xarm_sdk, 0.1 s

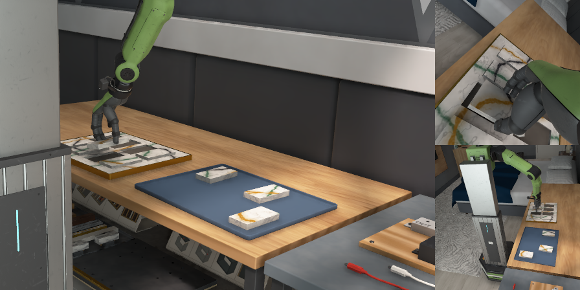R 119 -448 68, -17 -3 -98, 98 -1 -17, 49, tips 15 14 125, 23 79 125, 6 79 125, -11 43 56. Base. Camera -1215 581 518, 64 -72 -26, -73 -68 5
arm.set_servo_cartesian([119.0, -447.6, 68.1, -170.0, 1.7, 89.6])
arm.set_gripper_position(437)
arm.move_thumb(14.8, 14.3, 124.5)
arm.move_index(23.4, 78.7, 125.3)
arm.move_middle(6.3, 78.7, 125.1)
arm.move_ring(-10.7, 43.0, 55.9)
base.move(0.0, 0.0, 0.0)

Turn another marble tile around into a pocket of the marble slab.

arm.set_servo_cartesian([117.5, -447.4, 56.8, -172.8, 1.1, 89.0])
arm.set_gripper_position(307)
arm.move_thumb(19.2, 58.6, 110.2)
arm.move_index(21.5, 55.6, 120.3)
arm.move_middle(5.6, 56.5, 118.1)
arm.move_ring(-10.2, 42.6, 56.2)
